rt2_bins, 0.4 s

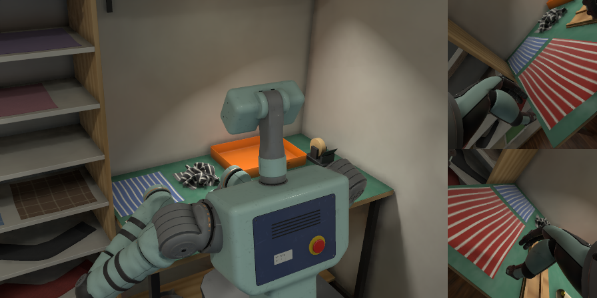R 437 -49 93, 3 0 -100, 100 0 3, 46, tips 13 10 104, 17 68 105, 3 69 105. L 435 170 91, 2 0 -100, -100 1 -2, 30, tips 13 -18 105, 18 -60 105, 3 -60 105. Base. Camera -784 619 1013, 78 -44 -44, -48 -87 2

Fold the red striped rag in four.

0 127 132 128 127 128 128 109 128 128 128 128 128 128 128 128 128 128 128 128 128 128 128 161 128 128 128 128 128 128 128 128 128 128 128 128
